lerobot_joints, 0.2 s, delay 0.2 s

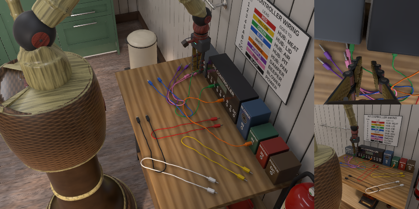R joints -15 52 24 70 -3 34 7, 687 165 97, 1 -2 -100, 17 -99 2, 22. Torso joints 409. Base. Camera 160 -952 1088, 19 68 -71, 96 -29 -3
{"j1.pos": -14.7, "j2.pos": 51.6, "j3.pos": 23.7, "j4.pos": 70.2, "j5.pos": -2.5, "j6.pos": 34.1, "j7.pos": 7.0, "grip.pos": 16, "t1.pos": 408.6, "forward.pos": 0.0, "left.pos": 0.0, "turn_left.pos": 0.0}

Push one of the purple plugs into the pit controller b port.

{"j1.pos": -24.7, "j2.pos": 55.7, "j3.pos": 21.9, "j4.pos": 65.2, "j5.pos": -6.0, "j6.pos": 36.3, "j7.pos": -5.1, "grip.pos": 16, "t1.pos": 408.6, "forward.pos": -0.1, "left.pos": 0.0, "turn_left.pos": 0.0}
